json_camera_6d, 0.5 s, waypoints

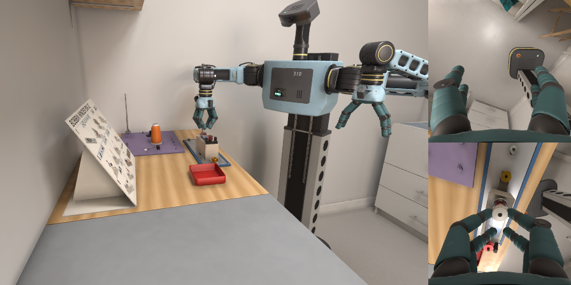R -41 -76 1204, -2 96 28, 84 -14 53, 20, tips 19 -17 131, 19 18 131, -19 14 129, -19 -13 129. L 465 -46 827, -2 96 29, -71 -22 67, 112, tips 19 66 131, 19 -66 131, -19 -66 131, -19 66 131. Base. Camera 406, 2 -96 -29
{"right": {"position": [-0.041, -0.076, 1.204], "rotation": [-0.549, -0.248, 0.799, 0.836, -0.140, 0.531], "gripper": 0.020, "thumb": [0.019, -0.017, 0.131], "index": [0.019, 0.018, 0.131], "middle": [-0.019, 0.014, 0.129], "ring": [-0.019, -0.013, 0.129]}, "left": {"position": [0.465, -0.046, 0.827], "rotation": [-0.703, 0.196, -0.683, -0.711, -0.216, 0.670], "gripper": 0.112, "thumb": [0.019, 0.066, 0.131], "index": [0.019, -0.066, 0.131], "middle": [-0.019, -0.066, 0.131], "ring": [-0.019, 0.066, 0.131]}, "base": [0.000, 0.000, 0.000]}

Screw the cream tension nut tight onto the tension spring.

{"right": {"position": [-0.063, -0.077, 1.206], "rotation": [0.690, -0.196, 0.696, 0.723, 0.214, -0.657], "gripper": 0.005, "thumb": [0.019, -0.011, 0.129], "index": [0.019, 0.006, 0.127], "middle": [-0.019, 0.009, 0.127], "ring": [-0.019, -0.008, 0.127]}, "left": {"position": [0.465, -0.046, 0.827], "rotation": [-0.704, 0.195, -0.683, -0.710, -0.216, 0.670], "gripper": 0.112, "thumb": [0.019, 0.066, 0.131], "index": [0.019, -0.066, 0.131], "middle": [-0.019, -0.066, 0.131], "ring": [-0.019, 0.066, 0.131]}, "base": [0.000, 0.000, 0.000]}
